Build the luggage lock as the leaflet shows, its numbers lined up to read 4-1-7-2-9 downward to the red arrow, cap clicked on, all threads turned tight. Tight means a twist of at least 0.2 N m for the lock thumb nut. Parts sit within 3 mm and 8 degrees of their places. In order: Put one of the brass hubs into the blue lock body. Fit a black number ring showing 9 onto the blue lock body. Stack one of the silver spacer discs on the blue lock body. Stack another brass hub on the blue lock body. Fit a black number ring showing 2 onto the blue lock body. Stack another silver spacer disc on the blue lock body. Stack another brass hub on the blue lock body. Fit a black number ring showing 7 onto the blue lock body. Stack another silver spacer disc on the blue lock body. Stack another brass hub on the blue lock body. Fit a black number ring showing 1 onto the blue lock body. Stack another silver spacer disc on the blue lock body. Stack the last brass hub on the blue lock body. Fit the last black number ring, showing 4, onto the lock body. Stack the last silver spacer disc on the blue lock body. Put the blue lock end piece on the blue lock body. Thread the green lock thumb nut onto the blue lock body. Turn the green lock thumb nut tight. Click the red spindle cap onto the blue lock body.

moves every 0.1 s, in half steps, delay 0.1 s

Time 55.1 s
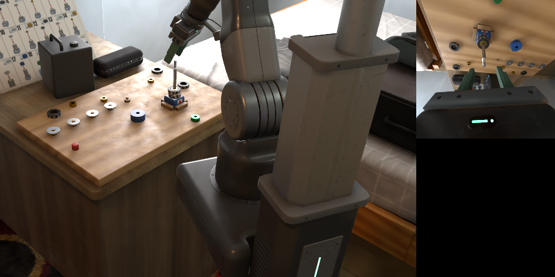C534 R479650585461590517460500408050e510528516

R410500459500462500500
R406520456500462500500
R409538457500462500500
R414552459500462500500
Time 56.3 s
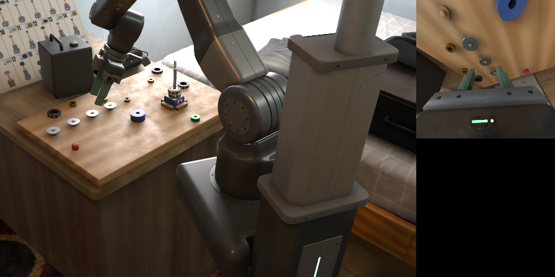C534 R427678561462591483540500409050e476548524

R486514493500492500500
hold
R501502497
hold
hold
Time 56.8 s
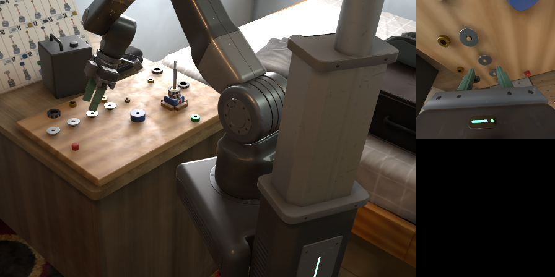C534 R424681560463591481545500411050e472552525

hold
hold
R502500499
hold
R502500499
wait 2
R502518499
R502534499
R502536499
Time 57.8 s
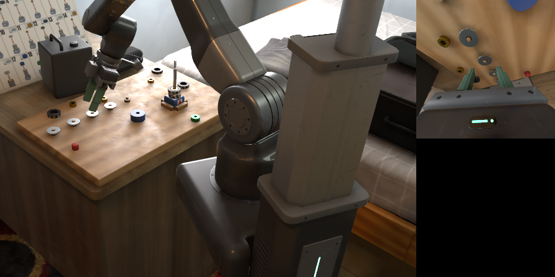C534 R424682560463591481545500411050e471552526

R502526499
R502514499
hold
hold
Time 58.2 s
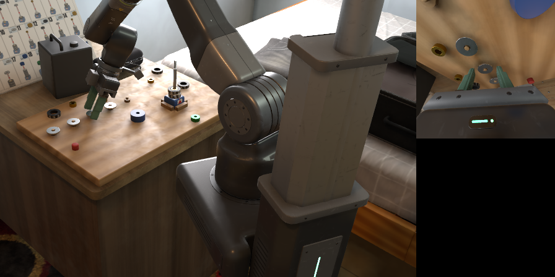C534 R424688560463591481545500411050e470556528

R499502498500500500460
R499502498500500500460
R502502499500500500460
hold
R502500499501500502460
hold
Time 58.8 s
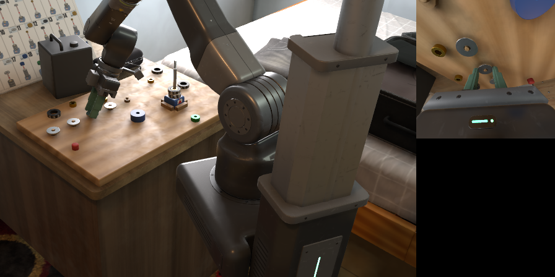C534 R424688560463591481545499411032e470556528

R500498500500500500500
R502486499
R509470501500496500500
R532458511500486500500
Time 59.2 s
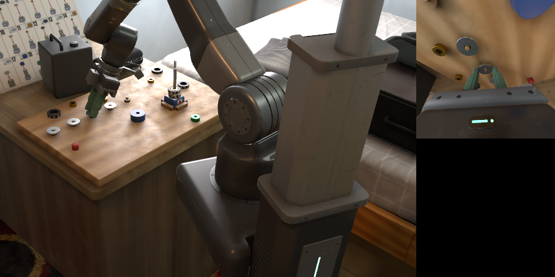C534 R424686560462591481545500411032e470555528

R557452522500478500500
R573446531500472500500
R580442532500468500500
R583440533500466500500
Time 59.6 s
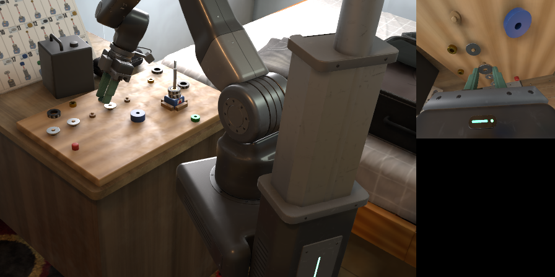C534 R435676564465591476558500418032e479549528

R585440532499466498500
R585438532499466498500
R583438533500466500500
R585442534500464500500
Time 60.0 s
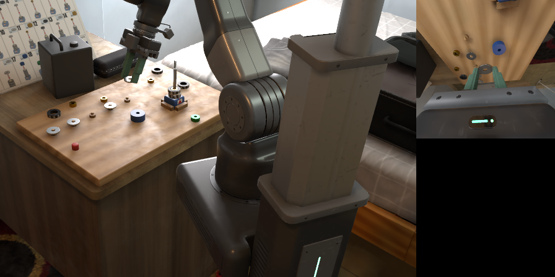C534 R453663571472591468576500435032e490543529

R587446533500464500500
R587460533499466498500
R583474533499470498500
R565490527500476500500
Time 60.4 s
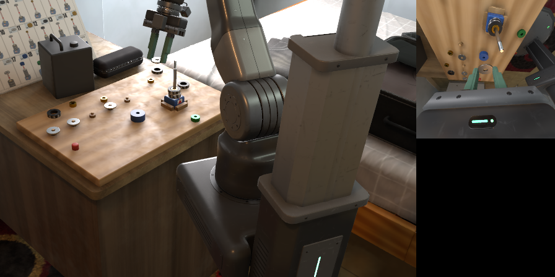C534 R471651579481590462590500457032e499540531

R544498517502484499500
R522502506502492499500
hold
hold
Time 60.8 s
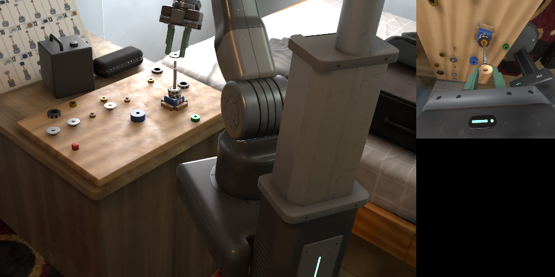C534 R482650583486591460595500468032e502541533

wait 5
R497500499
hold
R498502496
hold
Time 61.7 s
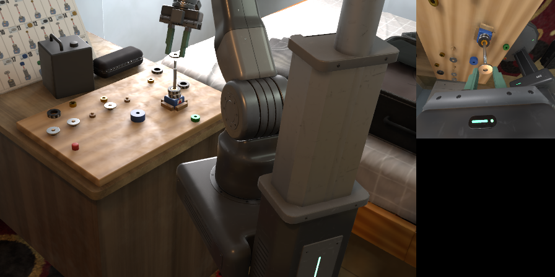C534 R482650583486591460595500468032e502541533

R499502498
R500512500
R502526499
R502532499
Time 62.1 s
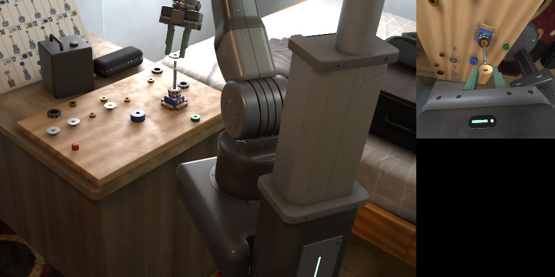C534 R482651583486591460595500468032e502542534

R499536498
R499554498
R499574498
R501578497
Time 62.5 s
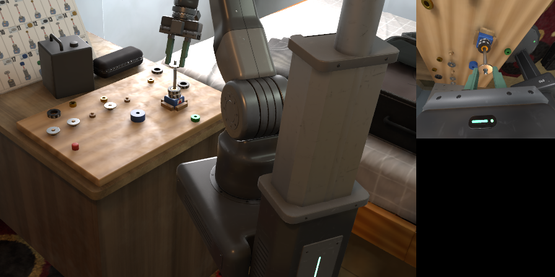C534 R482659583487591460595500468032e500546538

R501570497
R499550498
R499532498
R499514498
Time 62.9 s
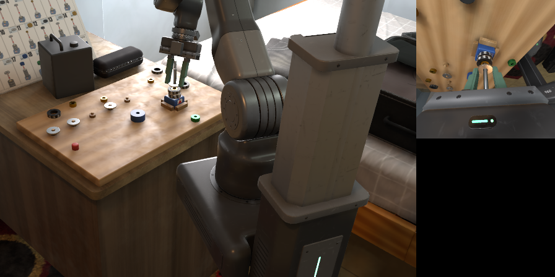C534 R482674583486591460595500468032e498553544

hold
hold
R501502497500500500515
hold
hold
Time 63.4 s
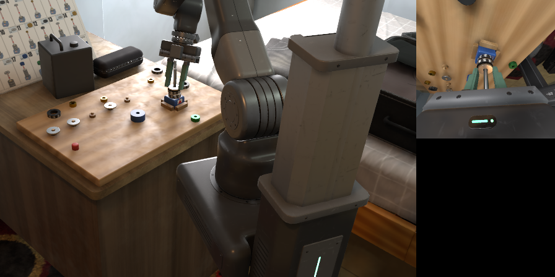C534 R482676583486591460595500468032e497554545

R499500498
hold
hold
R500498500
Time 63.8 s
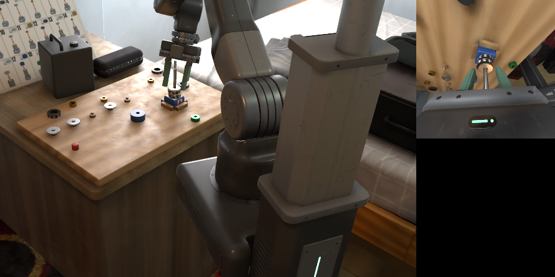C534 R482676583486591460595500468047e497554545

R503484507
R505472517500502500500
R506472545500506500500
R501482571500510500500
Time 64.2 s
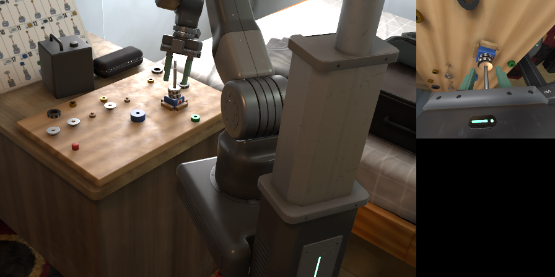C534 R482671586486591460594500467047e499553544

R478506578500510500500
R452526572500510500500
R434536566500510500500
R433538562500512500500
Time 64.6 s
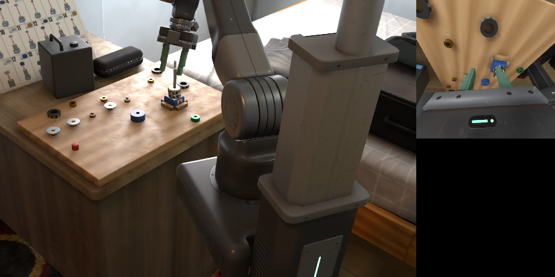C534 R476673603483590461592500460047e498562551

R435538557500510500500
R441534550502508499500
R455526538503508501500
R470516523
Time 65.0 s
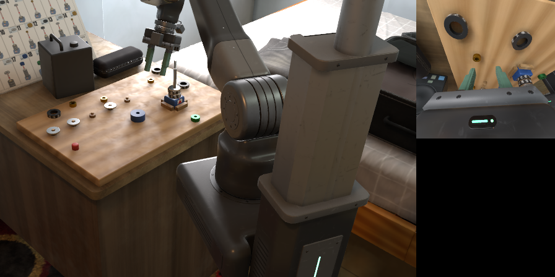C534 R463681615481591462589499454047e491579559

R487508510
R494504502
hold
hold
hold
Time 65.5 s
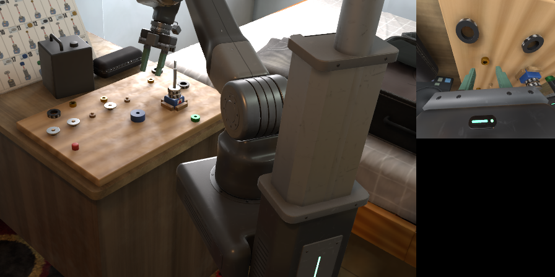C534 R461682617480591463588500453047e489583560

R500516500500500500489
R500532500
R500536500
R499526498
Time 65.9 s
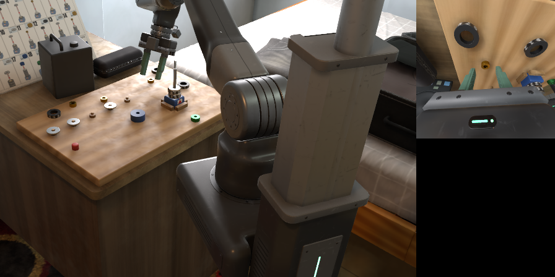C534 R461686618480591462588500453047e489586561

R501516497
hold
hold
R499500498
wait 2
R499500498500500500465
hold
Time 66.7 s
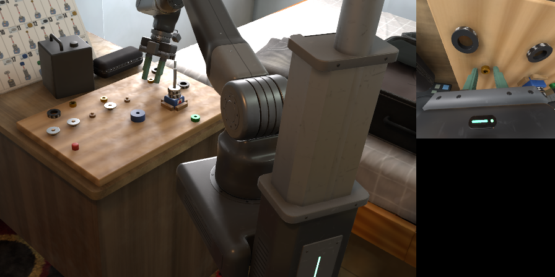C534 R461689618480591463588500453036e489588562

hold
hold
hold
hold
R499492498
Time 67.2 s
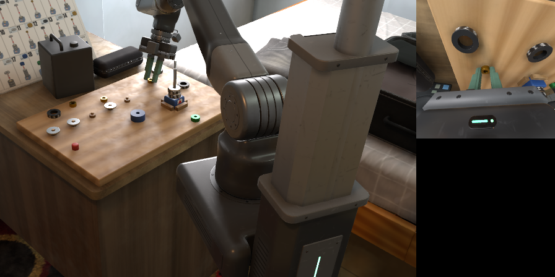C534 R461689618480590462588500453019e489588562

R501478497
R505458487
R516440472500496500500
R525428460500492500500
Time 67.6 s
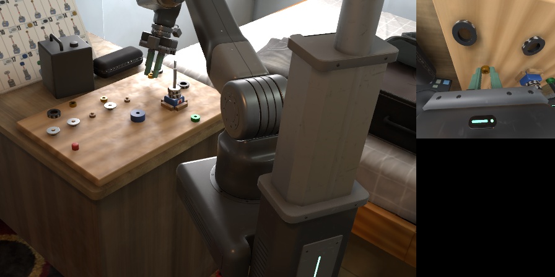C534 R462683616480591463588500453019e489584560

R529418454500492500500
R531414448499490498500
R533412448499490498500
R533416443499490498500
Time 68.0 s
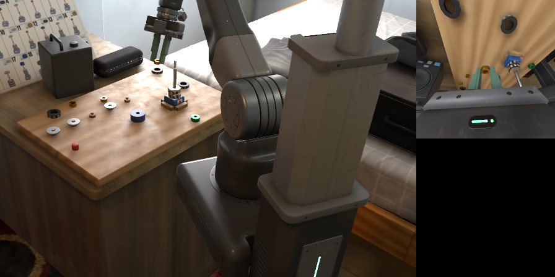C534 R468665606483591462591500459019e493566552

R537422437500490500500
R543440431498490501500
R548464426497492499500
R542486433499492498500
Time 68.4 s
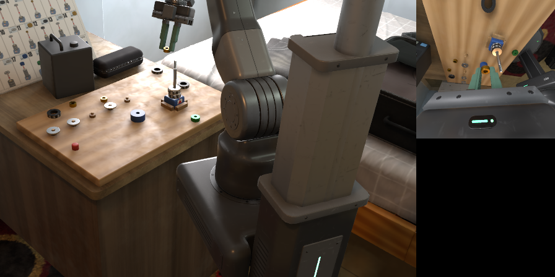C534 R476650592485591461594501465019e499549540

R531496448
R518500469
R506502489500498500500
R501502497
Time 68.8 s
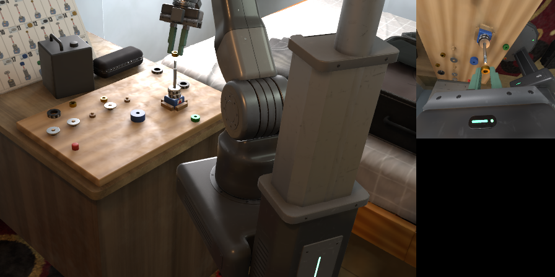C534 R482649583487591460595500468019e502541533

hold
hold
hold
R499514498
R501526497
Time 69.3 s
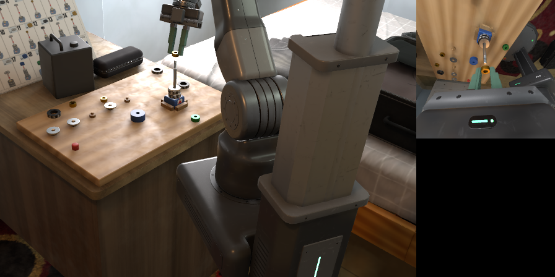C534 R482649583487591460595500469019e502541533

R501532497
R499536498
R499554498
R499570498
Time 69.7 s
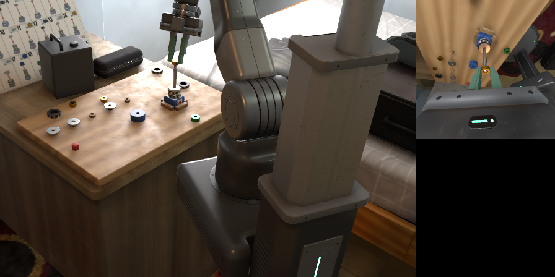C534 R482657583487591460595500469019e501544536

R499576498
R501570497
R501552497
R499532498
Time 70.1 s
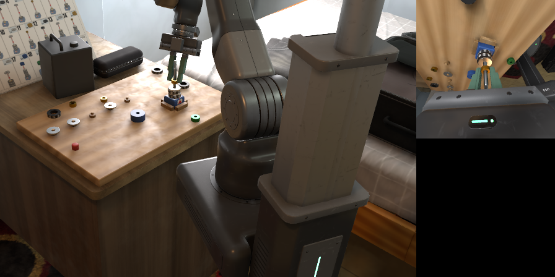C534 R482672583487591460595500469019e498551543

R499514498
hold
hold
R499502498500500500533
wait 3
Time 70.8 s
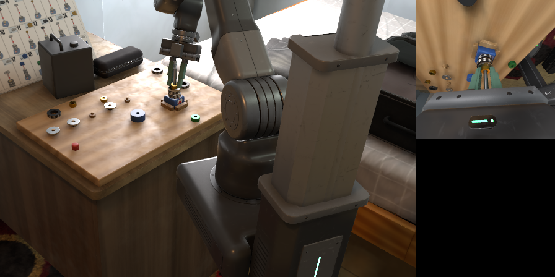C534 R482674583487591460595500469019e498554545

hold
hold
hold
hold
R502492504500498500500
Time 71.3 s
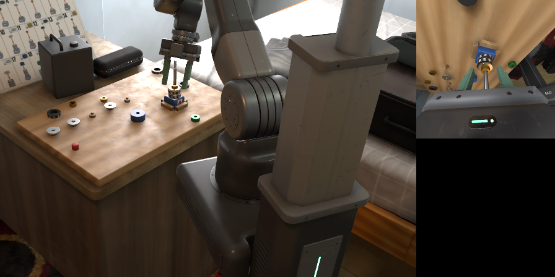C534 R482675583487591460595500469052e498554545

R505476511500496500500
R510470530500488500500
R517476558500476500500
R520500576500468500500
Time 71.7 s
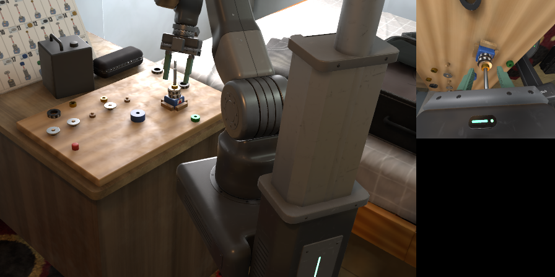C534 R483670587488591459596500473052e499553545

R516528580500466500500
R511548575500466500500
R509554570500468500500
R508548557502474499500
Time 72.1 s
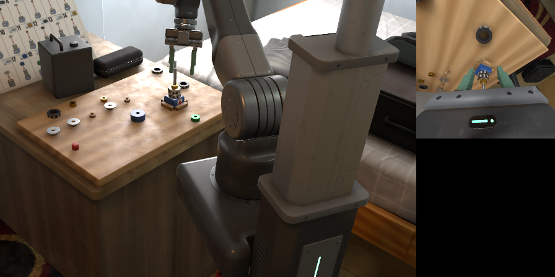C534 R487674604499590457600500497052e497567555

R505534539502482499500
R502518521502490499500
R500508506
hold
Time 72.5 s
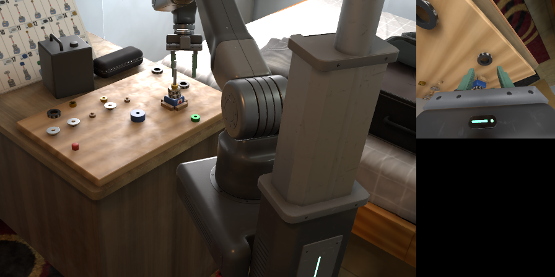C534 R488682613505590458599500512052e495579561

R499502498
hold
hold
hold
R499518498
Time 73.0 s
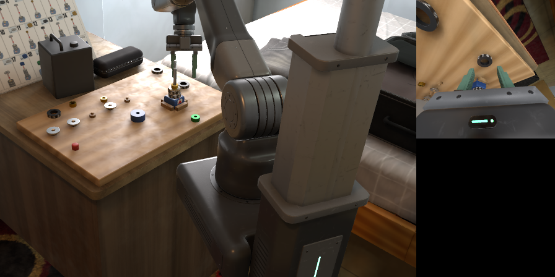C534 R488682613505591458599500512052e495579561

R497534499
R497536499
R499524498
R499514498
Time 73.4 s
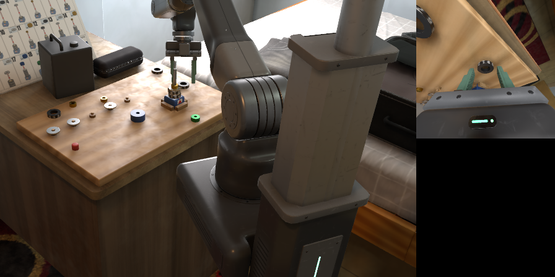C534 R488688613505591458599500512052e495583562

hold
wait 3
R499500498500500500460
R499500498500500500460
R499502498500500500460
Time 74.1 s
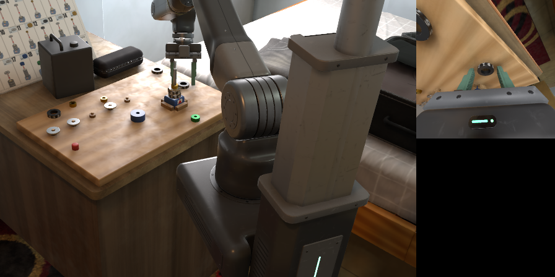C534 R488689613505591458599500512052e495584562

R501502497500500500460
R501502497500500500490
R499502498500500500490
R499498498500500500490
R499484498
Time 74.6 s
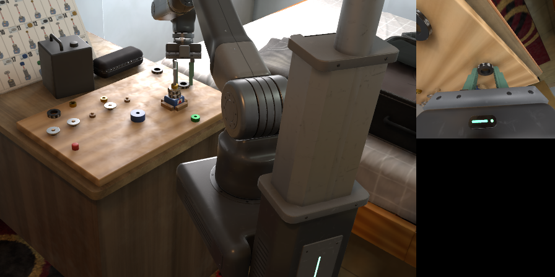C534 R488689613505590458599500512036e495584563

R500464494
R495440478
R493424462500502500500
R491410452
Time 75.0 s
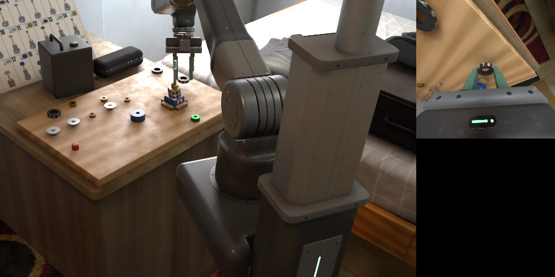C534 R488682612505590458599500512036e495578560

R491404447500502500500
R491400445500504500500
R489404442
R488424429498502501500
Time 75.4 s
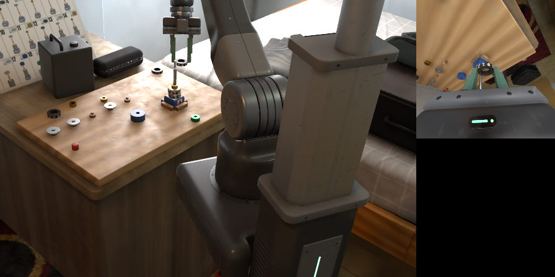C534 R486661601504591458600500509036e496559548

R486448419497504499500
R488474429
R493492451
R496502476
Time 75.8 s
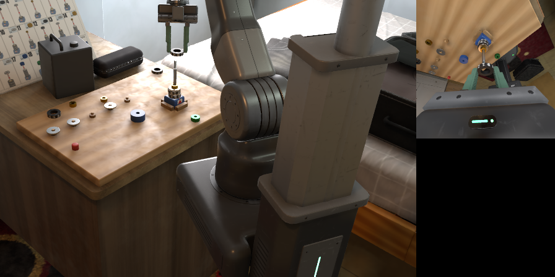C534 R483649586503591458600500507036e497545536

hold
R499502498
hold
hold
R499516498
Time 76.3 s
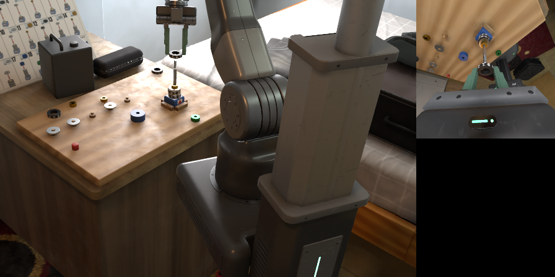C534 R482649583503590457600500507036e497544534

R499536498
R499560498
R501574497
R501578497503500501500
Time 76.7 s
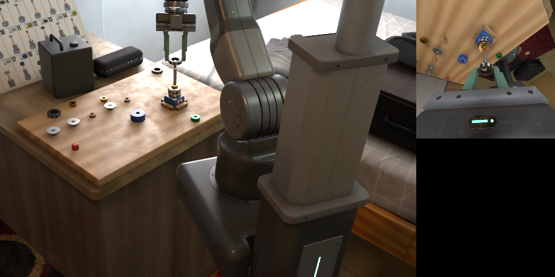C534 R482656583503590457600500507036e496547537

R500570500
R499552498
R499534498
R501524497
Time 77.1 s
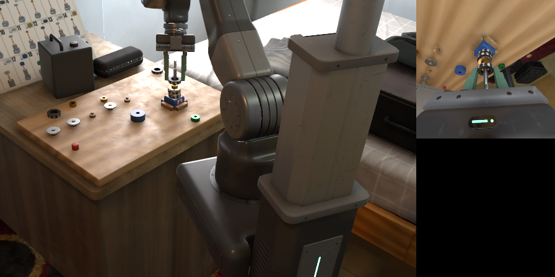C534 R482671583503591458600500507036e493554543

R501518497
R499510498
hold
hold
